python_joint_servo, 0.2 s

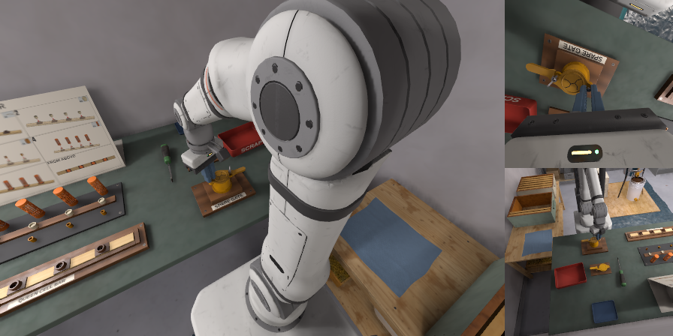R joints -5 -3 128 0 56 -18, 398 29 101, -1 0 -100, -40 92 1, 8. Torso joints 390. Camera -8 107 562, 59 -33 -73, -49 -87 0
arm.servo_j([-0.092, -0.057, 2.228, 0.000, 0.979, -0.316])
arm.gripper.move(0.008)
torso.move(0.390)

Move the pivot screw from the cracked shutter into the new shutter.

arm.servo_j([-0.093, -0.057, 2.226, -0.004, 0.980, -0.836])
arm.gripper.move(0.006)
